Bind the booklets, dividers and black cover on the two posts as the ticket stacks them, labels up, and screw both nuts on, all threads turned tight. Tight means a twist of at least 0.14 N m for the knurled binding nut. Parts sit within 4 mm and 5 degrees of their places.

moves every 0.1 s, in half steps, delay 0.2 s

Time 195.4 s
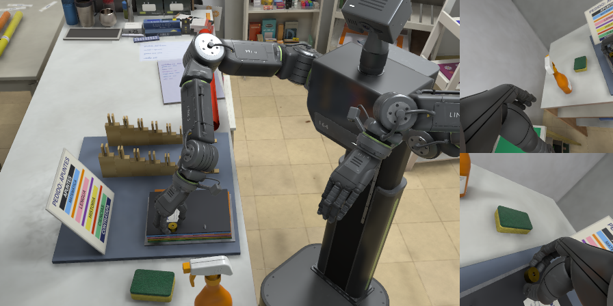C541 R467729442501600502433502426026t511520604i520558605m505558604r492535550l482533545e483658530 L556668407500600500575500566081t513510603i518411604m503410605r489410602l476412586e650626420

R496496502494370500500
R496496500494364498500
R500498500494364498500r500500501l500500501
R502498500494370496500m501501501r500500501l500500501e521564417
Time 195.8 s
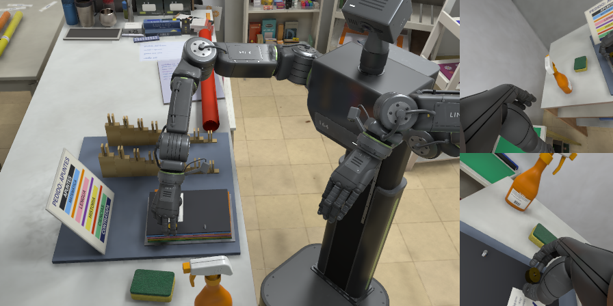C541 R467729442499600503499503400026t512520604i520559605m505559605r492534554l482533548e480670534 L556668407500600500575500566081t513510603i518411604m503410605r489410602l476412586e650625420

R506498502494394496500
R506496500494424498500i500499500m500499500
R506496502496462498500t500504501i500495500m500495500
R504498502498498500500m500495500
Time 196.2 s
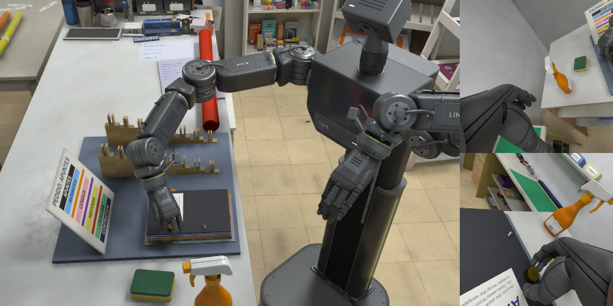C541 R466729441500600501561501421027t512520604i520559605m506559605r492534555l482533550e483678523 L556668407500600500575500566081t513510603i518411604m503410605r489410602l476412586e650626420

R502500504500540500500t500504500i500495500m500495500
R500500504502578502500i499500500m500499500
R500498504502608502500t501511497i499497499m500497498r500500499l501500499e478454578
R502498502500626502500t502520493i498492497m499492496r500500497l501501498
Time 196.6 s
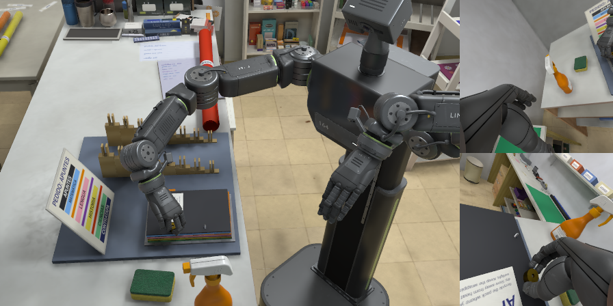C541 R467729441500600500560500420018t512523605i520554605m505554605r492534555l482533550e481677526 L556668407500600500575500566081t513510603i518411604m503410605r489410602l476412586e650626420

R504496502496630500500t503526489i498486495m499487494e499404536
R506496502494626500500l501500498
R506498502494624498500t503525489i498485495m500488495r500500498l500500498e517420487
R506498502496632498500t502525489r500500498e516458471
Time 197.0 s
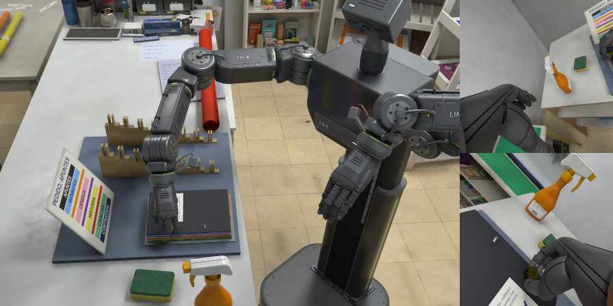C541 R466729442499600503497503400013t513527604i520554605m504552604r492534553l482533548e480664534 L556668408500600500575500566081t513510603i518411604m503410605r489410602l476412586e650625420

R504498500496640500500t502523490i498486495m500489495r500500498l500500498
R502496500496648504500t502520492i498488496m500490496r500500498
R500496500498650504500t503517494i498490497m501492497r500500498l500501498e536494403
R500498500498652504500t503514495i498492497m501493497r500501498e549494386
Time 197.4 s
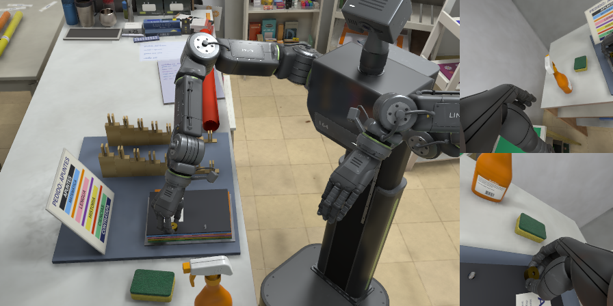C541 R467729442501600502432502427013t511527603i521553605m504553604r492534550l482533545e483658528 L556668407500600500575500566081t513510603i518411604m503410605r489410602l476412586e650626420

R500498500500650502500t503512496i498493498m501494498e564494375
R502498502502642502500t502510497i498494498m500496498r500501499l500501499e574498376
R502498502502624502500t502511497m500497499e584492382
R502498502502596502500t503514496i499494498m500496499r500501499e578494404
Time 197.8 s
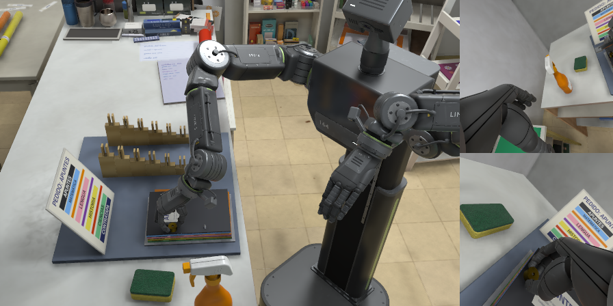C541 R467729442501600500400501500014t512525604i520553605m505552604r492534548l482534544e492656511 L556668407500600500575500566081t513510603i518411604m503410605r489410602l476412586e650625420

R502496502500562502500t502509498i499496499m500498499e562492431
R502496502500524500500t501502500i500499500m500499500r500500501
R502496502500486500500t500499500i500501500m500501500r500499501
R502498504500444498500t501499500i500502500e477478536
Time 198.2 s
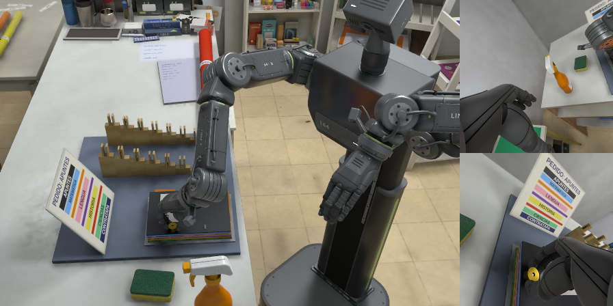C541 R467729441500600500412500548015t511525604i520553605m505552605r492535547l482535543e502654499 L556668407500600500575500566081t513510603i518411604m503410605r489410602l476412586e650625420

R502498504500410498500t501498500i500502500m500502500e444488574
R504498504500382498500t500498500i500503500m500503500e423500604
R504498502500364498500t500498500m500503500e414522623
R504496502498356500500i500502500e417540630
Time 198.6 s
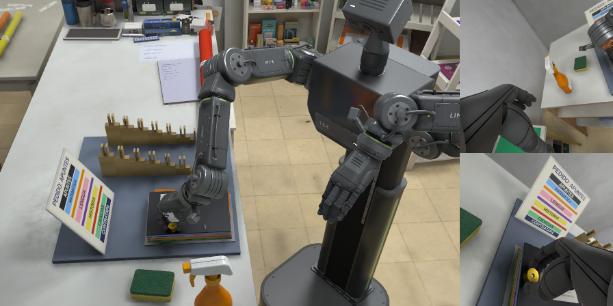C541 R466729441500600501402500519020t512522604i520555605m505554605r492534548l482535543e495652508 L556668407500600500575500566081t513510603i518411604m503410605r489410602l476412586e650625420

R504496502498352500500i500502500m500502500r500500503l500499501
R502496504496354500500m500502500l501498503
R502498504498356500500r500500503e465532583
R500496504496362500500i500501500m500501500r499500503l500499504
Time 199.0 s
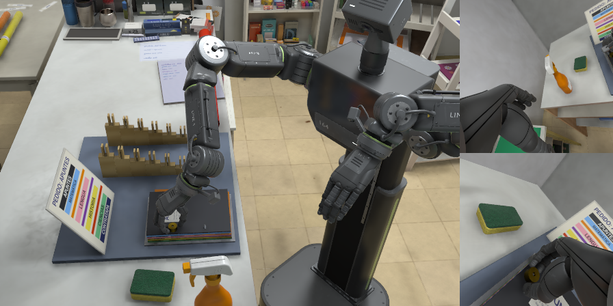C541 R467729441501600502417502444024t512520604i520558605m505557605r492534550l482534544e484657527 L556668407500600500575500566081t513510603i518411604m503410605r489410602l476412586e650626420

R498496502496368500500
R496496500494370500500r500500502e483584517
R496496500494366500500t501499500l500500501
R498496500494364498500r500500501l500500501
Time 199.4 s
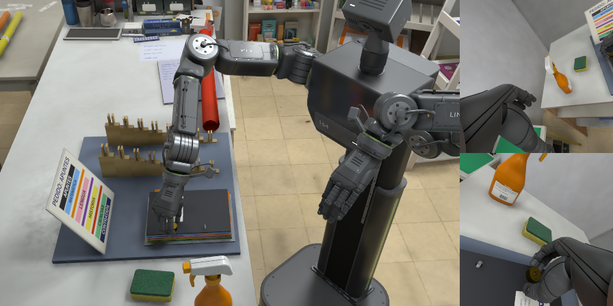C541 R467729442500600503478503402026t512520604i520559605m505559605r491534553l482533548e480665535 L556668407500600500575500566081t513510603i518411604m503410605r489410602l476412586e650625420

R502496500494368496500r500500501
R506498500494388496500m500501500l501500501e527548414
R508498501494416496500i500501500r500500501l501500501
R506498502496454498500t500505500i500496500m500496500
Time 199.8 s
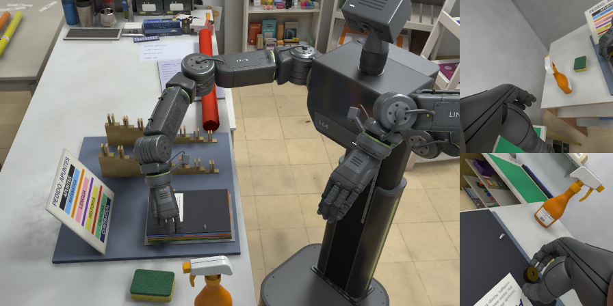C541 R466729442499600502548502412026t513519604i520559605m505559605r492534555l482533549e481677526 L556668407500600500575500566081t513510603i518411604m503410605r489410602l476412586e650625420

R504498502498490500500
R502500504500532502500t500505500
R500500504500570502500t500501500i500501500m500501500e477478566
R500500504500602502500t501508498i499498500m500498499r500500499l500500499
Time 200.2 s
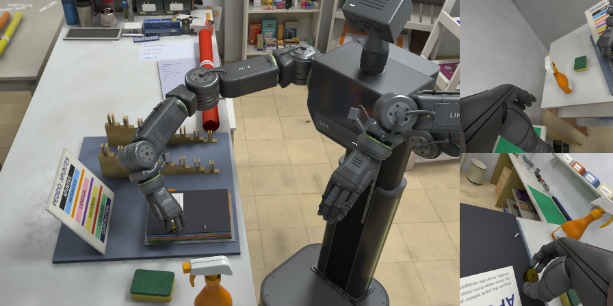C541 R467729441500600500568500426020t513522605i520556605m505555605r492534555l482533550e483678523 L556668407500600500575500566081t513510603i518411604m503410605r489410602l476412586e650625420

R502498504500624500500t502518494i499493498m500493497r500500497l500500498
R506498502496630500500t503527489i498486496m500487495e496408544
R506496502494628500500t503525489i498485495l501500498
R508498503494624498500t503525489m500489496r500500498l501500498e517414489
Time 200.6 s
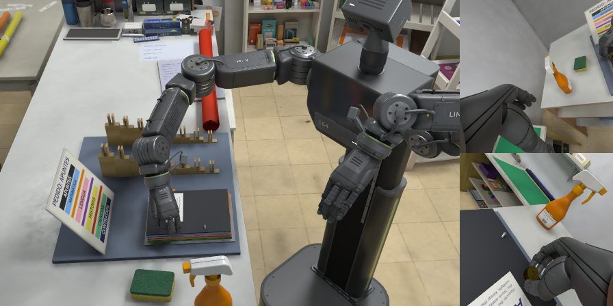C541 R466729442499600503519503402014t513527604i520555605m505553604r492534554l482533548e480670534 L556668408500600500575500566081t513510603i518411604m503410605r489410602l476412586e650625420

R506498500496630498500r500500498e516452473
R504498500496638500500t505524490r500500498l500500498
R502496500498646502500t506521492i497488496m500490496r500500498l500500498
R500496500498650504500t506518493i497490497m500491496r500500498e534496406
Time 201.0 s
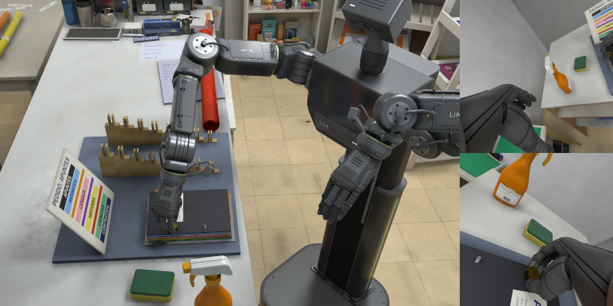C541 R467729442501600502451502413013t510528603i521554605m505553604r492534551l483533546e482659532 L556668407500600500575500566081t513510603i518411604m503410605r489410602l476412586e650625420

R500498500498652504500t506515495i498492498m500492497r500500498l500501498e547496387
R500498500500652504500t507513496i498493498m499494498r500501498e564492375
R500498500500644502500t507511497i499494498m499496499e572496375
R502498500502630502500t508509498i499496499m500499500l500501499e584492378
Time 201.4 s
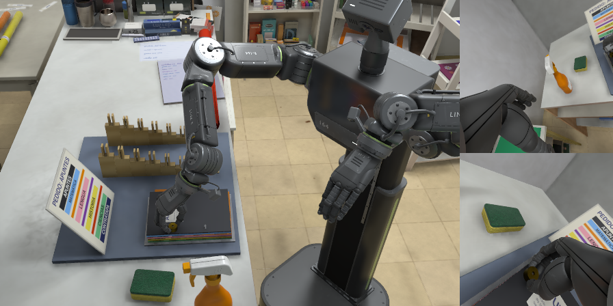C541 R467729442501600500403501475013t509527604i520553605m506552604r492534549l482534544e488657517 L556668408500600500575500566081t513510603i518411604m503410605r489410602l476412586e650625420

R502498498502602502500t509508498i499497499m500501500r499501499e581494398
R502496498502572502500t509507498e569494421
R502496498500542502500i499497499
R500496498500522500500t510510497i499495498m500498499r500501499
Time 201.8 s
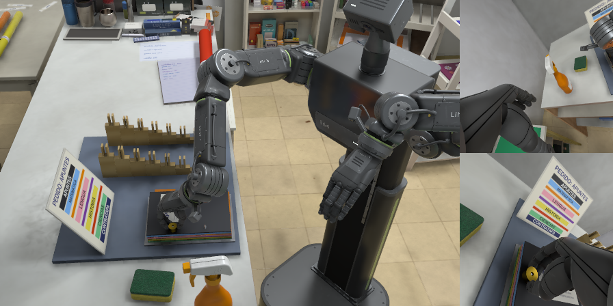C541 R467729442500600500409500541013t508526604i520553605m505551604r492535548l482535543e500655500 L556668407500600500575500566081t513510603i518411604m503410605r489410602l476412586e650625420

Rt511516495i499492498m500495499r500501500
Rt512520493i499491497m500494498
R500498498t512521492i499491497
Rt512518493m500498498
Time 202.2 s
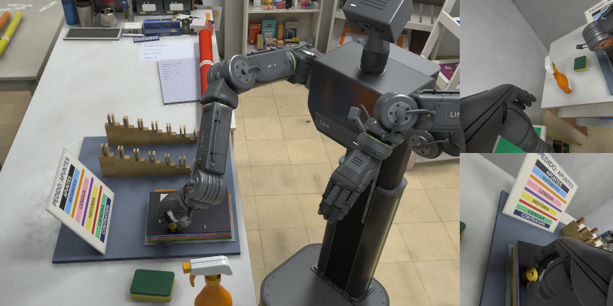C541 R467729442500600500415500552012t508526604i520553605m505549603r491536547l482535543e502655498 L556668408500600500575500566081t513510603i518411604m503410605r489410602l476412586e650625420

R500498498500498498500t510512496i499494498m500499499
R500498498500490498500t503504499i499498499m500499500
R500496498500474498500t500499500i500501500m500500501
R500498500500446498500t500499500i500501500m500501500
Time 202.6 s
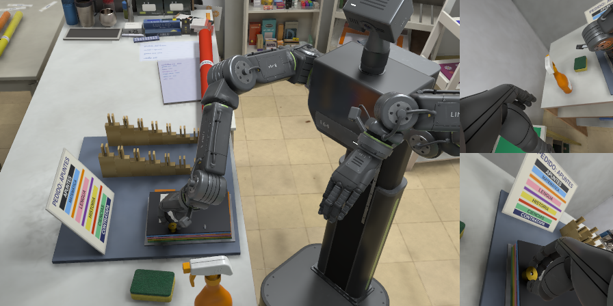C541 R467729442500600500415499552012t509527603i520554605m505549603r491536547l482535543e502655498 L556668407500600500575500566081t513510603i518411604m503410605r489410602l476412586e650625420

R502498500500416498500t501498500i500502500m500502500e450484568
R504498500500388498500i500502500m500503500e428496596
R504498500498370498500t501497500i500503500m500504500e414520619
R504496502498360498500i500501500e415536630
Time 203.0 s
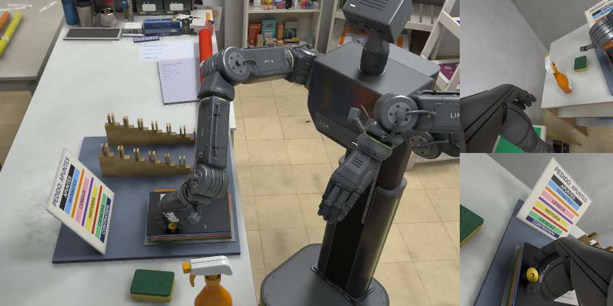C541 R466729442500600501401500515018t508524604i520556605m505552604r491536547l482535543e496652506 L556668407500600500575500566081t513510603i518411604m503410605r489410602l476412586e650625420

R504496502498356500500
R502496502498354500500
R502496502496354500500m500499500e463530589
R500496502496362500500
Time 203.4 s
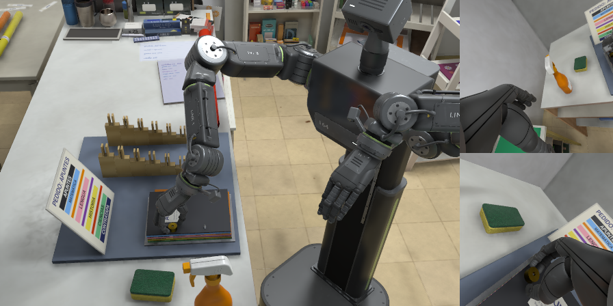C541 R467729441501600502419502441022t508521604i520557605m505555604r491536547l482535543e484657526 L556668408500600500575500566081t513510603i518411604m503410605r489410602l476412586e650626420

R500496502494376502500
R498496500494404502500
R498494500494432502500m500498499
R500496502496460500500
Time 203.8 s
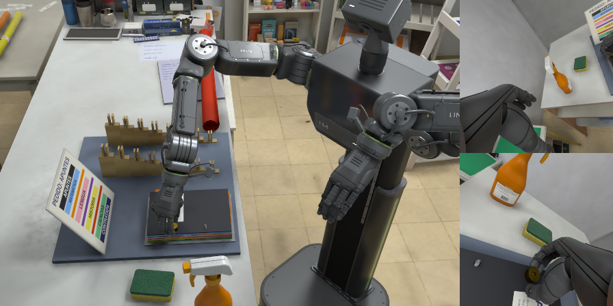C541 R467729442500600501476501403022t508521604i520557605m505555604r491536547l482535543e480663535 L556668407500600500575500566081t513510603i518411604m503410605r489410602l476412586e650626420

Rt502499500i500501500m500502500r500500501l500498502
Rt503499500m500504501r500497503l500499504
Rt504502501i500499501m501501502r500498508l500499507
Rt503504501i500497501m501498502
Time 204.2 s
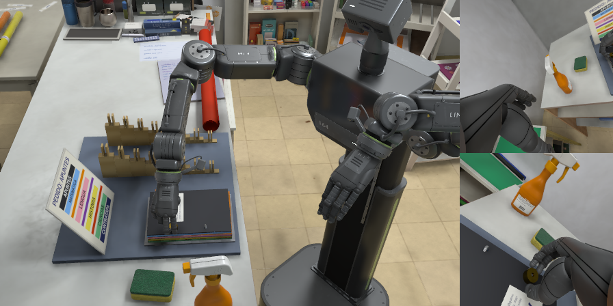C541 R467729442500600500493500400024t510520604i520558605m505556604r491535549l482533544e479667536 L556668407500600500575500566081t513510603i518411604m503410605r489410602l476412586e650626420

Ri500496501
Rt501505500i500494500m500495500
Rt500505500i500493500m500494500
Rt500502499i500497499m500498499
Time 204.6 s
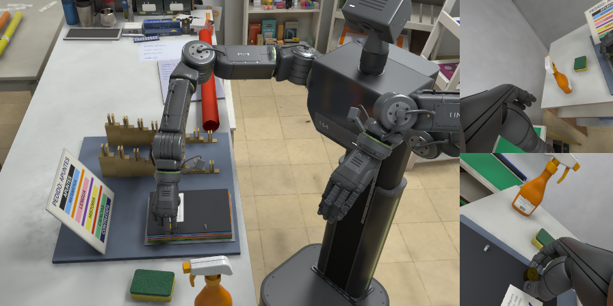C541 R467729442500600500493500400017t512524605i520554606m506554606r491534555l482533550e479667536 L556668407500600500575500566081t513510603i518411604m503410605r489410602l476412586e650626420

Rt501513496i499493497m499495497r500500499l501500499
Rt503524491i498488495m499490495r500500497l501500498
R502498502500502500500t504530487i497484494m499487493
R500498502500518500500t504528487l501500498
R498498502500534500500i497483494m499487494r500500498l501500498
